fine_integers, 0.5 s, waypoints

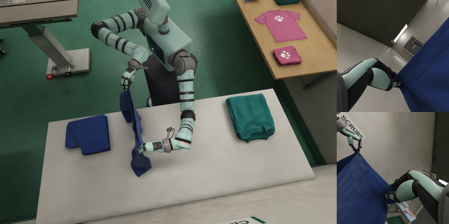R 406 191 428, 58 33 -74, 69 28 67, 0, tips 14 31 105, 19 42 105, 3 36 104. L 521 509 428, 72 -26 -65, -59 27 -76, 0, tips 16 -32 105, 19 -44 106, 4 -34 103. Base. Camera 473 666 1147, -22 -30 -93, -81 59 0
40612,19075,42772,14530,22266,9060,0,1405,3123,10516,1884,4203,10550,341,3636,10421,52141,50944,42834,-13716,20565,-9146,0,1621,-3200,10461,1867,-4394,10607,389,-3418,10263,0,0,0

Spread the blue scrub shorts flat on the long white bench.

35982,20494,38909,13995,23098,9041,0,1881,7146,7867,1310,1346,8730,527,2527,9660,47469,52421,38849,-13689,20843,-8991,0,1864,-7020,7925,1346,-1426,8753,464,-2573,9622,-4,10,-2
